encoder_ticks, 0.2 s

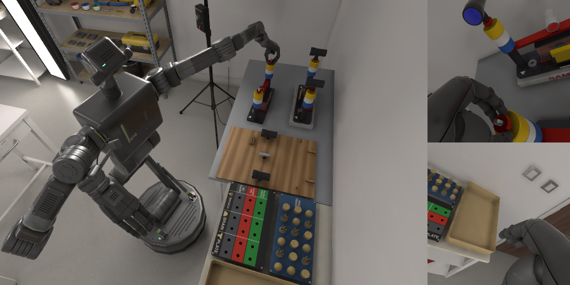R joints 98 64 -48 115 -95 109 -135, 381 -306 450, 0 0 -100, 100 0 0, 96, tips 15 -12 123, 21 106 124, 4 106 125, -13 107 122, -28 104 102. L joints 112 49 104 45 -89 -58 -62, 305 839 228, 0 -1 -100, -77 -64 0, 17, tips 16 -30 124, 24 -63 125, 6 -61 125, -10 -42 56, -22 -42 51. Torso joints 379. Base. Camera 743 -406 1126, -36 50 -79, 84 53 -5
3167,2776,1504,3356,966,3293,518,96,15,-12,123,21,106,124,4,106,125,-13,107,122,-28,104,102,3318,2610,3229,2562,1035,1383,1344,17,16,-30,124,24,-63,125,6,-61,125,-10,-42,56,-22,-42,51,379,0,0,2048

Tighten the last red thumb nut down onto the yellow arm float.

3167,2776,1504,3356,966,3293,518,96,15,-12,123,21,106,124,4,106,125,-13,107,122,-28,104,102,3309,2587,3220,2592,1039,1407,1387,3,16,-34,123,23,-61,125,6,-59,124,-10,-42,56,-21,-41,52,379,0,0,2048
